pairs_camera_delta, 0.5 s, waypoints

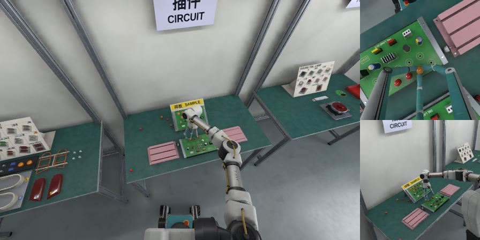R 85 155 1216, -8 75 65, -70 -50 50, 13, tips 0 -13 199, 11 6 198, -12 6 198. Base. Camera 1880, 0 -58 -81

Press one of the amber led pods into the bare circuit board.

position x=-2 y=+2 z=+1 rotation rx=+12.6 ry=+4.6 rz=-3.4 grip=+31 thumb thumb_x=+0 thumb_y=+30 thumb_z=-13 index index_x=-41 index_y=-24 index_z=-25 middle middle_x=+40 middle_y=-23 middle_z=-24
